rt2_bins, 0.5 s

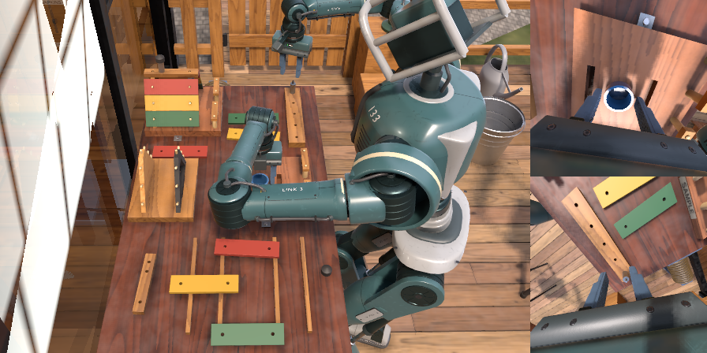R 420 -360 147, 0 0 -100, 100 0 0, 38. L 389 10 49, 0 -1 -100, -94 -34 0, 58. Base. Camera 70 951 1098, 21 -66 -72, -95 -33 2

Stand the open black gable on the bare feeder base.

0 128 128 128 128 128 128 168 161 140 178 128 128 128 166 128 128 128
